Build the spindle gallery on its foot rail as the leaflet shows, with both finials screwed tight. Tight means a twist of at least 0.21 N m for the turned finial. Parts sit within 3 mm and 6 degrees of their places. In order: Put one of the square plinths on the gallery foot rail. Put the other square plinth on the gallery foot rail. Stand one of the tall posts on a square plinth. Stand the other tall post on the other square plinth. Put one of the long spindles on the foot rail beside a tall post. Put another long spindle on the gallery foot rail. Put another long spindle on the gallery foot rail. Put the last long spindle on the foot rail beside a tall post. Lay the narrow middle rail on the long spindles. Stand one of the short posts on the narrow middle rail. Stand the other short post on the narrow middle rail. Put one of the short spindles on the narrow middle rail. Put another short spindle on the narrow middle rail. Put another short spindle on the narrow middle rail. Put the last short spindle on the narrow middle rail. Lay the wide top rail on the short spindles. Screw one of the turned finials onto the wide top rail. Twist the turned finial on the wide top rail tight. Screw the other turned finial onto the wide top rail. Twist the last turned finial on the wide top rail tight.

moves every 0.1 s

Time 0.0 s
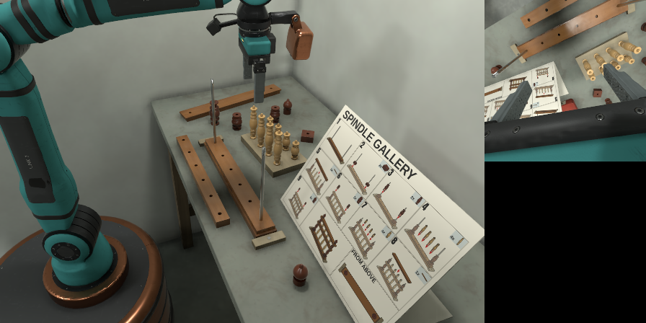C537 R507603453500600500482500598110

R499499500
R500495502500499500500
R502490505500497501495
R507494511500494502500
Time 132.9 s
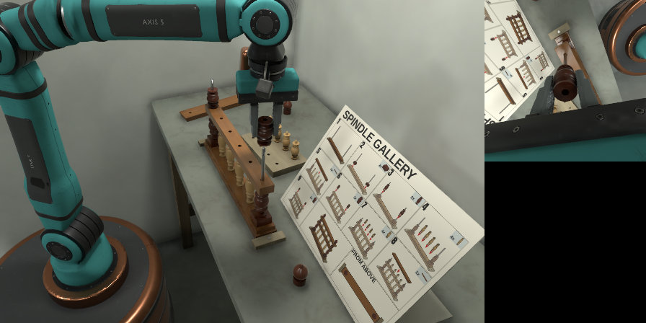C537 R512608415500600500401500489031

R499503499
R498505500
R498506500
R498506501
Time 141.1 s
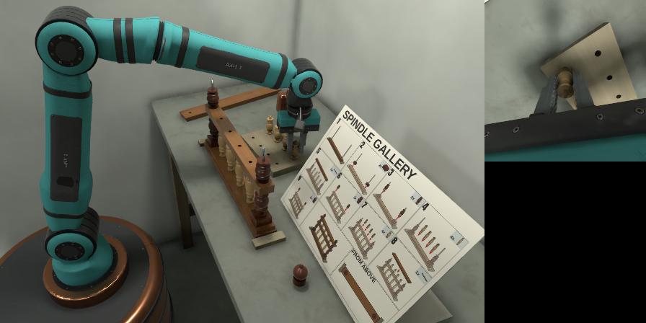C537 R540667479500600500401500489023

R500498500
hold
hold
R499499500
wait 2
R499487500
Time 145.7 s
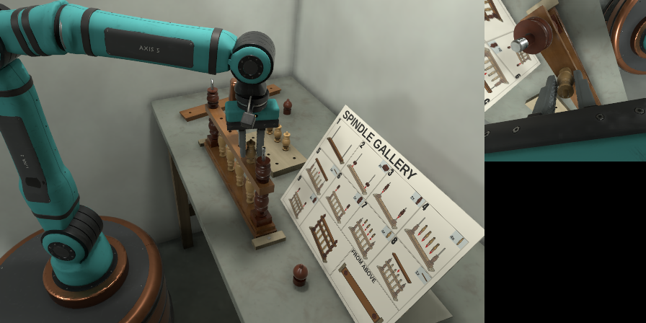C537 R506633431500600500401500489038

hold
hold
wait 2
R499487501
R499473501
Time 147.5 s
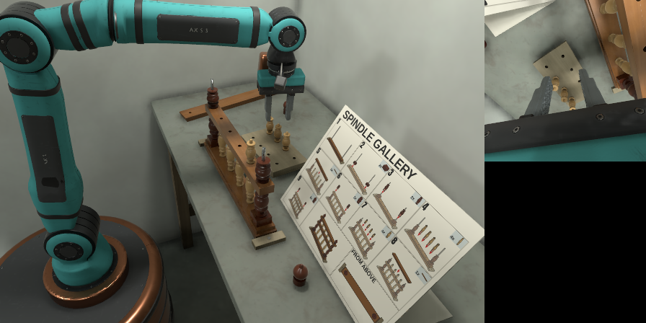C537 R526635472499600499401499489041

R527544561
R524542555
R518537541
R511531525
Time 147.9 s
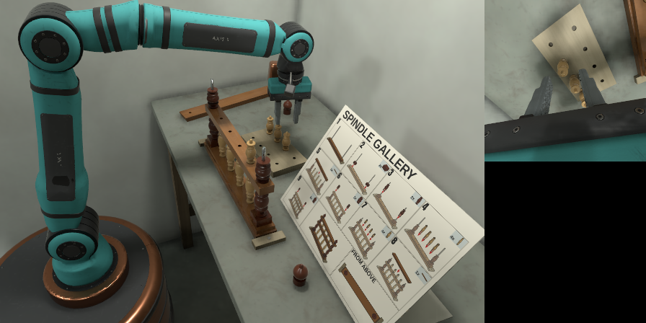C537 R533648489500600500401500489041

R505520512
hold
hold
hold
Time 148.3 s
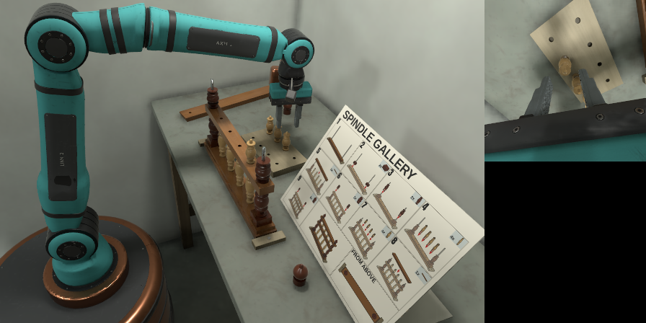C537 R534652491500600500401500489041

hold
R499509500
R500520500
R500529500
R500532499
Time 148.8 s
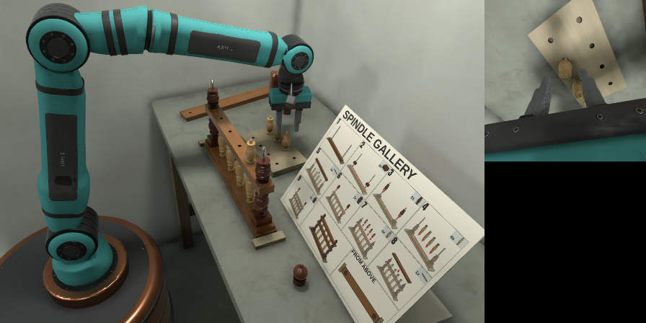C537 R534657491500600500401500489041

R499530499
R499525499
R499517500
hold
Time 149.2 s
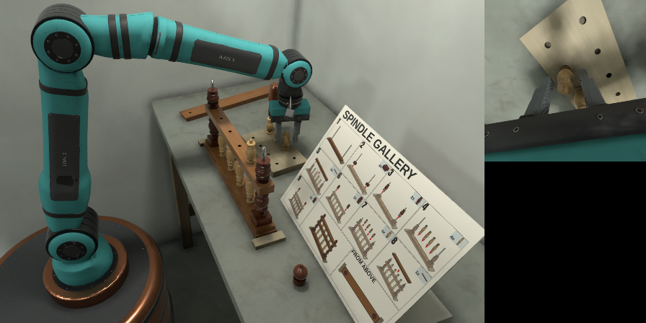C537 R534666491500600500401500489041

hold
hold
R499499499500500500460
hold
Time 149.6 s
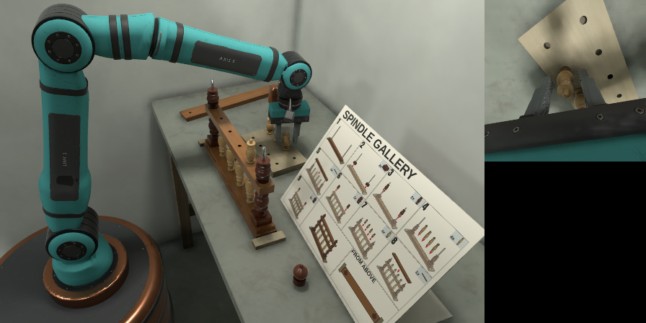C537 R534667491500600500401500489038

hold
hold
R499499500
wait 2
R499488500
R499475499
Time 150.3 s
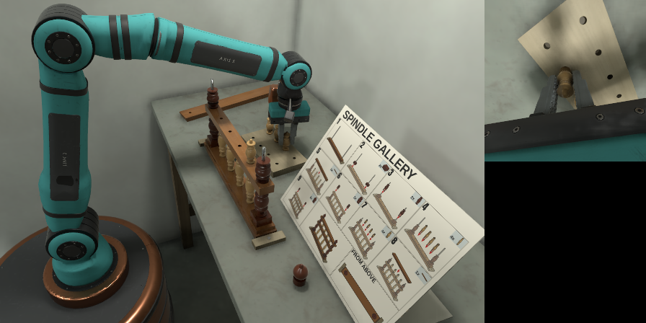C537 R534667491500600500401500489023

R496461495
R491453489
R481451477
R471451466
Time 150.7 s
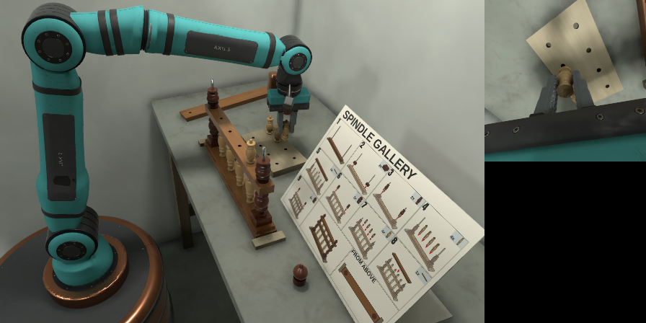C537 R533656489500600500401500489023

R464452457
R460452453
R459452451
R459452450
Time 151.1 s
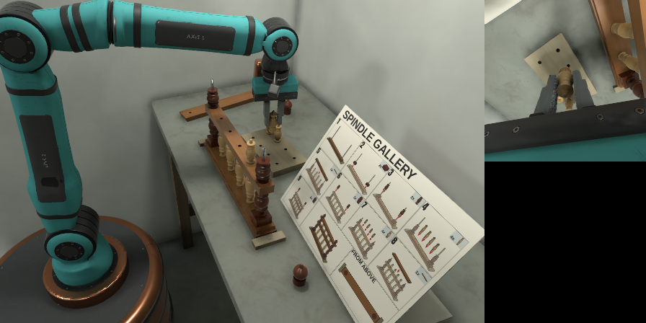C537 R522640475500600501401501489023

R458452450
R459453450
R461460453
R465469458
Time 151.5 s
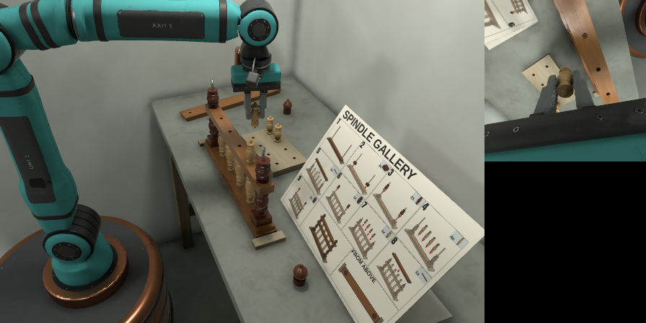C537 R507624457501600501401501489023

R472489467
R479507476
R487520485
R493523492
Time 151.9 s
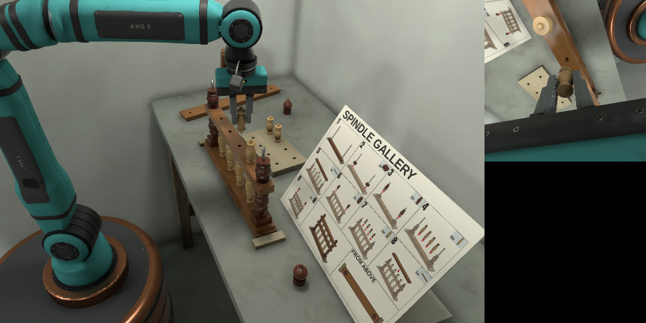C537 R500622449500600501401500489023

R496517496
R498509499
hold
hold
